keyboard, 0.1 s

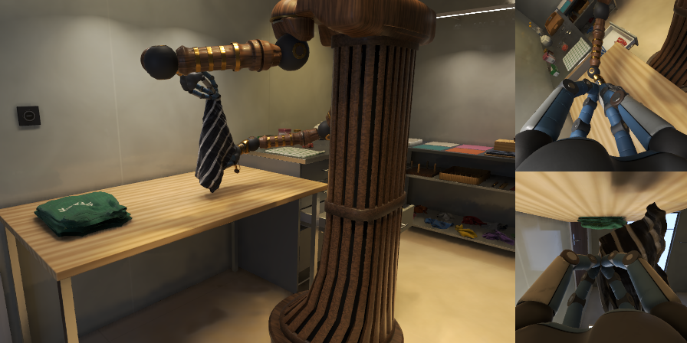R -238 362 1805, -74 24 -62, 33 -68 -65, 2, tips 0 -11 175, 11 1 174, 2 10 174, -11 -2 174. L -203 24 1736, 69 56 47, 63 -14 -76, 0, tips 0 6 181, 14 -3 176, 5 -11 183, -9 -4 181. Base. Camera 1319, 0 22 98, 100 0 0

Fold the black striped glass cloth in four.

R> x2
